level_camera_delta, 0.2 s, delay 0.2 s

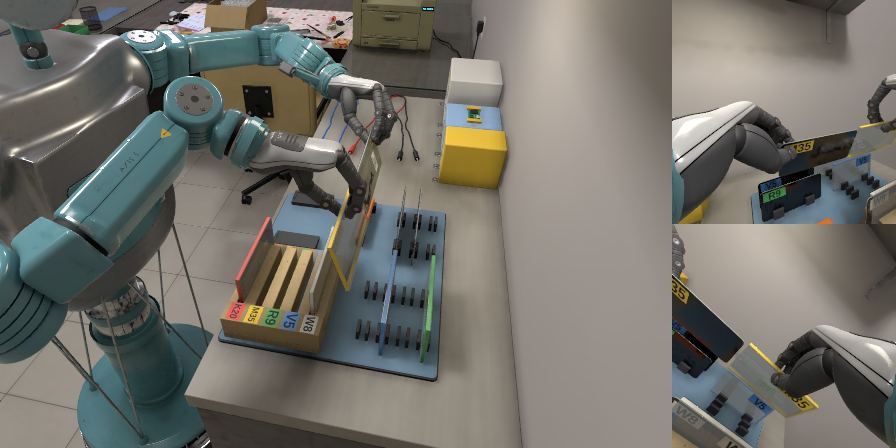R 7 384 483, 43 90 -8, 89 -44 -15, 2, tips 17 40 122, 23 57 124, 5 56 123. L 58 396 686, 14 61 -78, -87 46 20, 0, tips 18 -42 121, 24 -55 124, 6 -54 122. Base. Camera 586, 0 65 76, 100 0 0

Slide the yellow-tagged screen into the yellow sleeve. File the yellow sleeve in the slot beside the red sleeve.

R500500500500500500498t502517492i499491496m500491495 L498500491500500500500t501483492i498508497m500507496 B500500500
